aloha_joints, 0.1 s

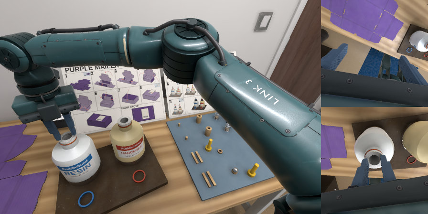R joints 109 -11 -100 62 114 -87 58, 452 127 202, 0 2 -100, 22 -97 -2, 26. L joints -19 131 35 70 125 -110 15, 412 442 423, 0 0 -100, 16 -99 0, 110. Torso joints 346. Base. Head -19 36. Camera 112 -28 489, 76 -26 -59, -32 -95 0
[-0.333, 2.289, 0.613, 1.222, 2.179, -1.928, 0.269, 1.00, 1.907, -0.185, -1.746, 1.085, 1.981, -1.510, 1.007, 0.24, 0.346, 0.000, 0.000, 0.000, -0.328, 0.637]

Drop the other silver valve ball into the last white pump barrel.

[-0.333, 2.289, 0.613, 1.222, 2.179, -1.929, 0.269, 1.00, 1.918, -0.180, -1.752, 1.090, 1.994, -1.509, 1.007, 0.24, 0.346, 0.000, 0.000, 0.000, -0.326, 0.636]
